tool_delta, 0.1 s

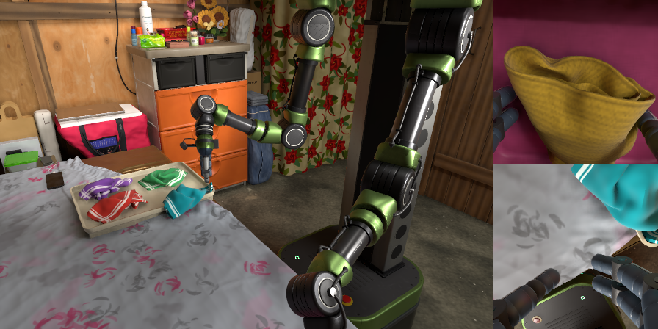R -144 530 1077, -1 100 0, -12 0 99, 30, tips 0 -24 146, 12 24 147, -12 23 147. L 136 675 372, -12 99 -10, 64 0 -76, 112, tips 0 65 146, 12 -64 147, -12 -63 147. Base. Camera 1192, 0 41 91, 100 0 0

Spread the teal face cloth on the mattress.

R500500500500500500499t500500500i500500500m500500500 L500499492500500500501t500500500i500500500m500500500 B500500500
